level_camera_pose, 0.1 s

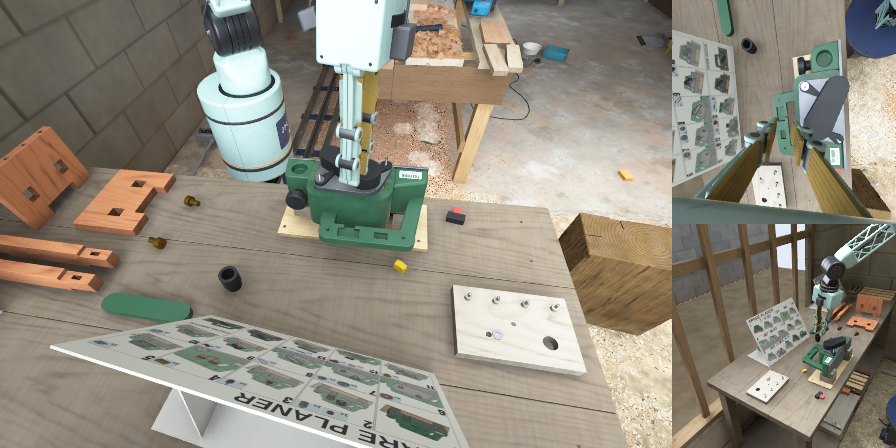R 17 346 409, -7 98 -16, 41 17 90, 27. Camera 582, -3 77 64, 100 4 0
R504586352493598484541517590027

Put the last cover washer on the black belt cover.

R515591344490595471513530594027
